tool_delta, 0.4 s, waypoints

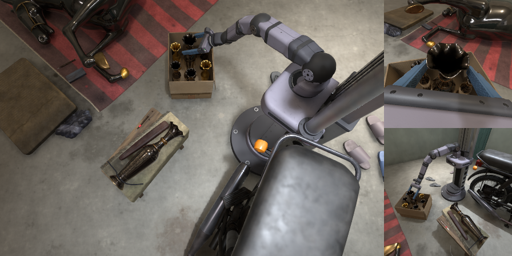R -28 1188 939, -78 56 27, 34 2 94, 108. Camera 1517, 0 95 33, 100 0 0

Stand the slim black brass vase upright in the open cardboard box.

R499500495501499499519
